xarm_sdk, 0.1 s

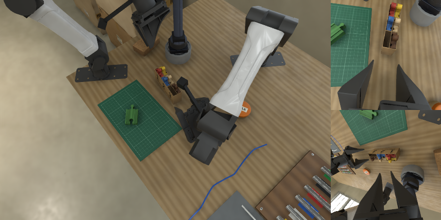R 98 -103 167, 33 35 -88, -81 -38 -45, 23. L 255 -6 46, -58 -28 -76, -43 90 0, 57. Camera 594 -69 647, -48 0 -88, 7 100 -4
right.set_servo_cartesian([97.6, -102.9, 167.0, -152.7, 9.2, -60.1])
right.set_gripper_position(264)
left.set_servo_cartesian([255.2, -6.1, 45.9, -179.9, -40.2, -154.4])
left.set_gripper_position(643)

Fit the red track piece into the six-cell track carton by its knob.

finish()
